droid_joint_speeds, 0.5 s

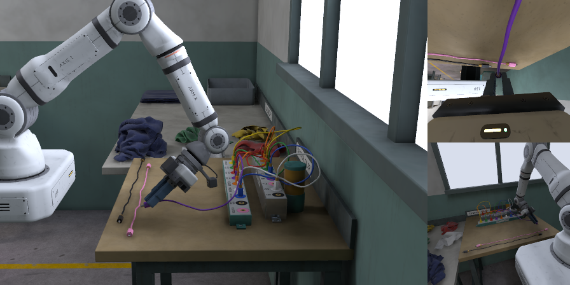R joints 1 47 107 -18 75 -12, 416 -72 925, -71 -28 -64, 39 -92 -3, 13. Torso joints 569. Camera 532 -1305 1420, 3 96 -27, 100 -3 0

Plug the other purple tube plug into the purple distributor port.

[-0.02, -0.62, 0.00, 0.45, -0.33, -0.46, 1.00, 0.000]
